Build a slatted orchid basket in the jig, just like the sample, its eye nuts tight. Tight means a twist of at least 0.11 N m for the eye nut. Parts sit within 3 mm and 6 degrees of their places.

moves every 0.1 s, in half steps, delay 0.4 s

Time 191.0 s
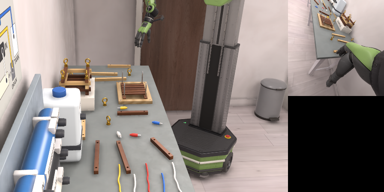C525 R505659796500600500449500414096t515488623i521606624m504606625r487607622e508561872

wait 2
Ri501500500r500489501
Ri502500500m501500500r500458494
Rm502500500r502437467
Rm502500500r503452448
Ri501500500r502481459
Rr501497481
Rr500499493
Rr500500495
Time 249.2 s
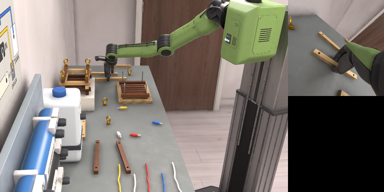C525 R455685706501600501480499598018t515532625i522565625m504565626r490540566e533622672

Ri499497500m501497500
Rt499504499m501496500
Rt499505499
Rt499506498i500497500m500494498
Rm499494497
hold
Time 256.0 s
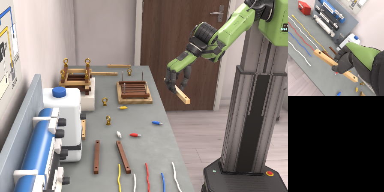C525 R541622536499600499411499455012t515534624i521562627m503560626r490540567e581606612

R498500501 B486499520
B492499513
R499502498 B496499505
B494499498
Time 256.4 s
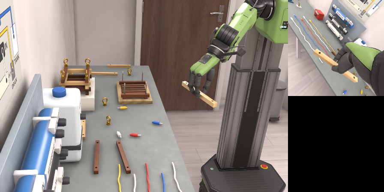C525 R559622532499600499417499445012t515534624i521562627m503560626r490540567e591606612

B484499490
B472500479
R498492512 B461501465
R495492513 B452502456
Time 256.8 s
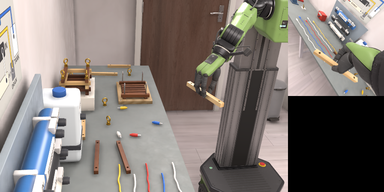C525 R563622533499600500418499442012t515534624i521562627m503560626r490540567e593606613

B443503451
R499498503500500500500 B437503447
B434504445
B432505444
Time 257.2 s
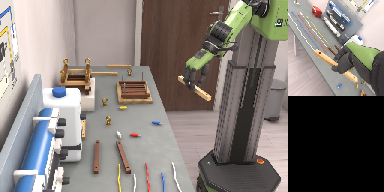C525 R552622551499600500415499447012t515534624i521562627m503560626r490540567e588606627

B433505446
B435504451
B441504456
B448504461
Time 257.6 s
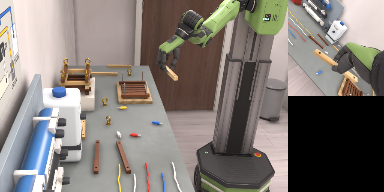C525 R528622597499600500409499460012t515534624i521562627m503560626r490540567e575606665

B457503468
R502502496 B467502479
B478502488
R503502492 B490502496
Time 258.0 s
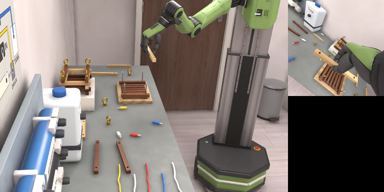C525 R511621646499600500404499473012t515534624i521562627m503560626r490540567e567606707

hold
hold
hold
hold
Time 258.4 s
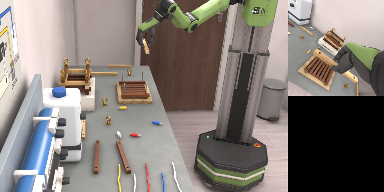C525 R507621668499600500402499479012t515534624i521562627m503560626r490540567e566606729

hold
hold
hold
R501530496 B500500500
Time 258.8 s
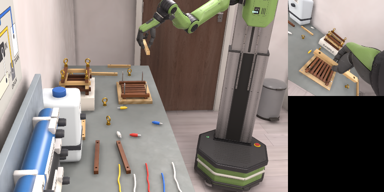C525 R507622666499600500402499479012t515534624i521562627m503560626r490540567e566606730

R503562497501500501500
R504590499
R503600497499500501500
R503608494
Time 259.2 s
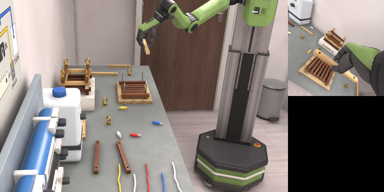C525 R507622667499600500402499479012t515534624i521562627m503560626r490540566e566606730

R503602497497500500500
R503582497497500500500
R501560499497500500500
R501532499497500500500
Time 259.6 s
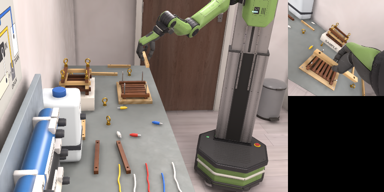C525 R508641666498600500402498479012t515534624i521562627m503560626r490540567e569613733

R501516499
hold
R500500500
hold
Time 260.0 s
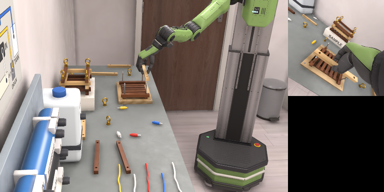C525 R508657666499600498402499478012t515534624i521562627m503560626r490540567e572619735

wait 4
R501500501
hold
hold
R500498500
hold
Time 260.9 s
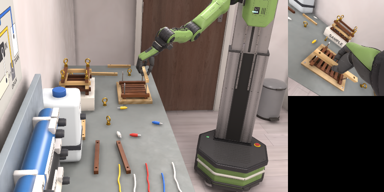C525 R508659666499600498402499478012t515534624i521562627m503560626r490540567e572619735

hold
R499502496
R497504494
R499504496500498500500
hold
R501506501500500500500
R501510501
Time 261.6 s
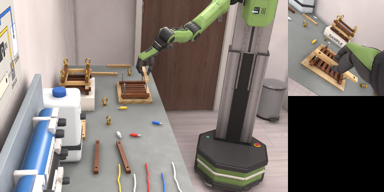C525 R508659666499600498402499478012t515534624i521562627m503560626r490540567e572619735

R500514500
R501512499
R500508500
R500502500
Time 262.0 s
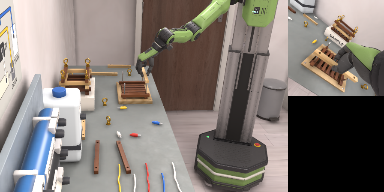C525 R508660665499600498403499478012t515534624i521562627m503560626r490540567e572619735

hold
hold
R500500500500500500500
hold
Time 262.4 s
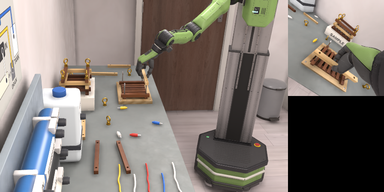C525 R508662665500600497403499478012t515534624i521562627m503560626r490540567e572620735

hold
R501510499
R503524500499500499500
R501534501
R499538501497500500500
R500536500
